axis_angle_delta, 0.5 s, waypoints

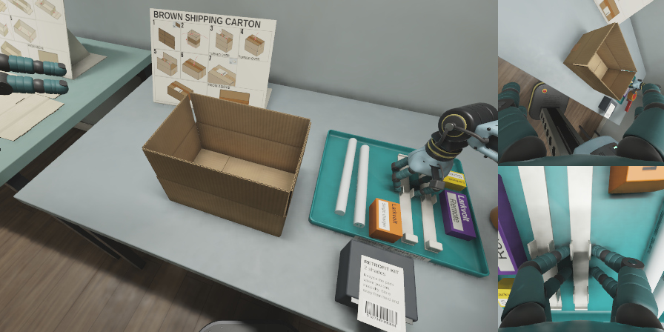R 474 -426 21, 0 0 -100, 34 94 0, 28, tips 18 -22 131, 19 22 131, -19 23 131, -19 -23 131. L 371 300 330, 33 -47 -82, 28 -78 56, 112, tips 19 87 118, 19 -86 118, -19 -88 118, -19 88 118. Base. Head 0 52. Camera 128 0 546, 62 0 -79, 0 -100 0

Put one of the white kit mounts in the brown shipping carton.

right position: 0.0 0.0 0.0; gripper: 0.7; thumb: 0.0 1.4 -0.5; index: 0.0 -2.3 -0.9; middle: 0.0 -2.1 -0.7; ring: 0.0 2.1 -0.7
left position: 0.0 0.0 0.0; thumb: 0.0 0.1 0.0; index: 0.0 -0.2 0.0; middle: 0.0 0.0 0.0; ring: 0.0 0.0 0.0
base: 0.0 0.0 0.0
